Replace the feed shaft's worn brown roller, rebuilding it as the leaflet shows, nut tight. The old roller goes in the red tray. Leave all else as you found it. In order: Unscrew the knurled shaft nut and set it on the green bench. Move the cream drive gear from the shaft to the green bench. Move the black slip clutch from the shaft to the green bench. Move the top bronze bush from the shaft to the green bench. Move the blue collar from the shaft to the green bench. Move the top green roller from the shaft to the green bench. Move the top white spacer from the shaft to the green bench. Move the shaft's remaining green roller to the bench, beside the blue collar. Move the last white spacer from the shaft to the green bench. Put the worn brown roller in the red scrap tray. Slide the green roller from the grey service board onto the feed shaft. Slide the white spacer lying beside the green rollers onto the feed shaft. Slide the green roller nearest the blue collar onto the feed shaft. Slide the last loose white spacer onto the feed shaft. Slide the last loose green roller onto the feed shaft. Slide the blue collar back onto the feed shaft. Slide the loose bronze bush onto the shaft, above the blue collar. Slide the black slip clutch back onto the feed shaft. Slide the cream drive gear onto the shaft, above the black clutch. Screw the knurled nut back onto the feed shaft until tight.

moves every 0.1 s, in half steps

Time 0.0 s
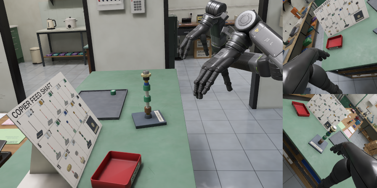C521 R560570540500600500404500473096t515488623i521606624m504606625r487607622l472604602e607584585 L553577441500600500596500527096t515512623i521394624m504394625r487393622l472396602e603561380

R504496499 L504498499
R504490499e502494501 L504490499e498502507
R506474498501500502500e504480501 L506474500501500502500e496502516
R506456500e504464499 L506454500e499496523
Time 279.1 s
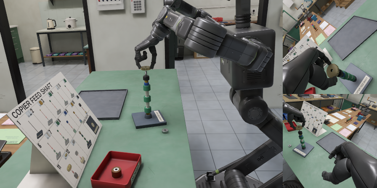C521 R527555597513591460405500469026t515518624i515575625m506544574r490540566l479539559e598541673 L501574518500600500597500477023t515480624i515427625m507455563r490457556l478458551e544534435

hold
hold
L500504498
L502512498
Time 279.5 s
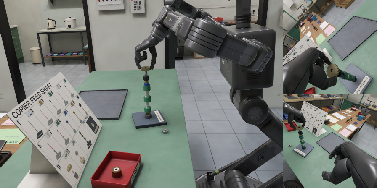C521 R527555596513591460405500469026t515518624i515575625m506544574r490540566l479539559e598541673 L501574518500600500597500477023t515480624i515427625m507455563r490457556l478458551e544534435

L502516498e502498500
L500516498
L500508498
hold
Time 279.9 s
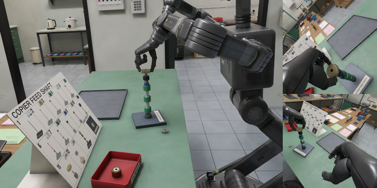C521 R527555596513591460405500469026t515518624i515575625m506544574r490540566l479539559e598541673 L501577518500600500597500477023t515480624i515427625m507455563r490457556l478458551e544535435

hold
L502508498
L502516498
L500522498
L500518498t501489498i501510498
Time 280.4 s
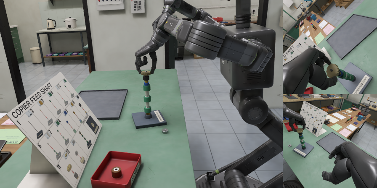C521 R527555597513591460405500469026t515518624i515575625m506544574r490540566l479539559e598541673 L501579518500600500597500477023t515480624i515427625m507455563r490457556l478458551e544536434

Lt500496500i500504500
Lt500501500i500499500
Lt500501500i500499500
L500500498t500502500i500498500
Lt500502500i500498500
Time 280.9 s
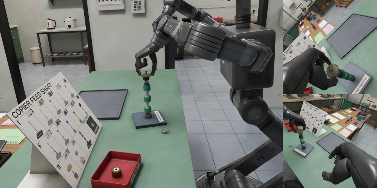C521 R527555596513591460405500469026t515518624i515575625m506544574r490540566l479539559e598541673 L501581518500600500597500477027t515482624i515425625m507455563r490457556l478458551e544536434

Lt500506500i500495500m500500502r500501501l500501501
Li500495500m500501506r500501502l500502504
Lm500502507r500502506l500501503
Lm500501507r500501504l501502503
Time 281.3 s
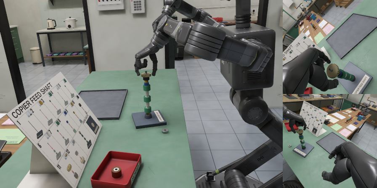C521 R527555596513591460405500469026t515518624i515575625m506544574r490540566l479539559e598541673 L501582518500600500597500477034t515487624i515420625m507457568r490458559l478460554e544537434

Lm500500505r500501507l501501504
Lm500499504r500501505l501501504
L502496498r500501503l500499503
L502494498r500500502l500500502
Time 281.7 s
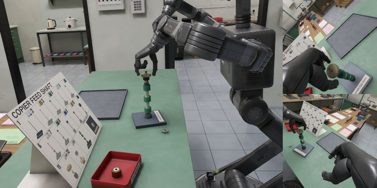C521 R527555596513591460405500469026t515518624i515575625m506544574r490540566l479539559e598541673 L501581518500600500597500477035t515488624i515419625m507456574r490460565l479461559e544537434

L502492500r500500501
hold
hold
L500498498
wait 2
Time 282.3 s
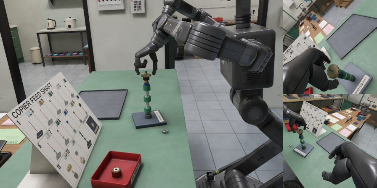C521 R527555596513591460405500469026t515518624i515575625m506544574r490540566l479539559e598541673 L501581518500600500597500477035t515488624i515419625m507456574r490460566l478461560e544536434

L502484498
L502470498
L502460498
L500462498
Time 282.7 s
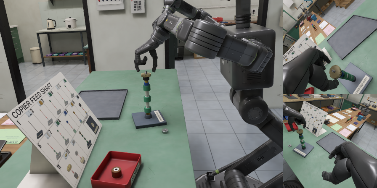C521 R527555596513591460405500469026t515518624i515575625m506544574r490540566l479539559e598541673 L501576518500600500597500477035t515488624i515419625m507456574r490460566l478461560e544535435

L500472498
hold
L502498498
hold
hold
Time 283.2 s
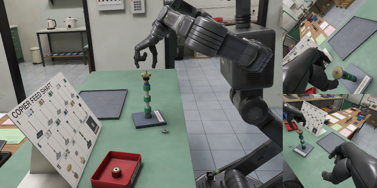C521 R527555596513591460405500469026t515518624i515575625m506544574r490540566l479539559e598541673 L501573518500600500597500477035t515488624i515419625m507456574r490460566l478461560e544533435

Lt500501500i500498500m499500501
Lt500506501i502492502m499499512
Lt500514501i505486502m498487534
Lt500520499i506481499m499456547
Lt500518498i507484497m501443536
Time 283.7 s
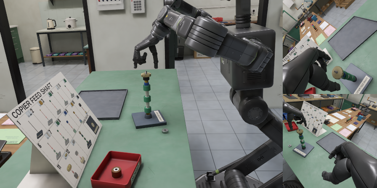C521 R527555596513591460405500469026t515518624i515575625m506544574r490540566l479539559e598541673 L501573518500600500597500477054t515498626i518407627m505451600r490460566l478461560e544533435

Lm502460515
Lm502475502
hold
Lm500493499
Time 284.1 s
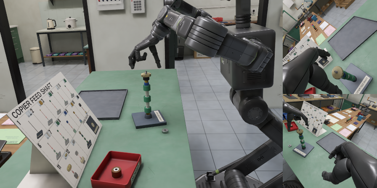C521 R527555596513591460405500469026t515518624i515575625m506544574r490540566l479539559e598541673 L501573518500600500597500477096t515512623i524394624m507395626r490460566l478461560e544533435

hold
hold
L501498496t500498501i500502501m500501500
L497498481t500489501i500510501m500507500
L493498462t500483501i500515501m500512500
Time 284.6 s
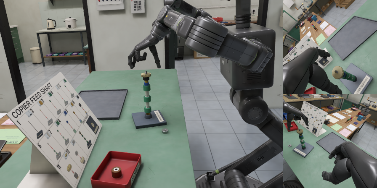C521 R527555597513591460405500469026t515518624i515575625m506544574r490540566l479539559e598541673 L501573517500600500597500477096t515509624i524398625m506396625r490460566l478461560e545534434

L485500428i500512500m500513500
L484506403t500489500i500510500m500513500e554532433
L497530398t500488500i500512500m500513500
L515558411t500486500i500512500m500512500
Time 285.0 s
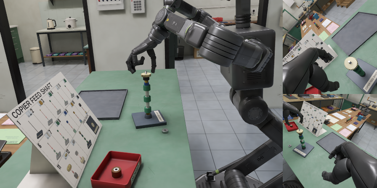C521 R527555597513591460405500469026t515518624i515575625m506544574r490540566l479539559e598541673 L498574504500600501597500477066t515493624i524413626m506411625r490460566l478461560e554540423

L536584440i500511500m500512500
L548598462t500498500i500501500m500501500
L555604476t501494499i500503499m500503499r500500498l500499498
L557608478t500499500i500502500m500503500r499500500l501500500
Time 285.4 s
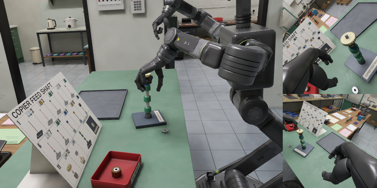C521 R528555596513591460405500469026t515518624i515575625m506544574r490540566l479539559e598541673 L505590492500600500597501477045t515482624i524423626m506421625r490460566l478461560e563551414

L557608480t500498500i500504500m500503500r500500499e542540473
L554608482t500501501i500501501r500500501l500500501e538534481
L546610484t500499500i500501500m500501500
L535608488t500501500i500499500
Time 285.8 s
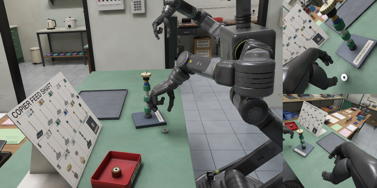C521 R528555596513591460405500469026t515518624i515575625m506544574r490540566l479539559e598541673 L516614488499600500597501477040t515480624i524426626m506424625r490460566l478461560e571558409

L520588494
L509562498t500501500
L502532500
hold
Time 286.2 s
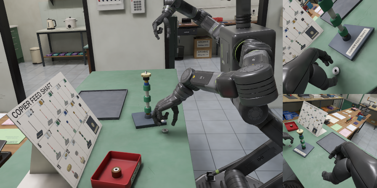C521 R528555596513591460405500469026t515518624i515575625m506544574r490540566l479539559e598541673 L519628487500600500597500477040t515481624i524425626m506425625r490460566l478461560e571563409

hold
hold
L498506500
L494516499
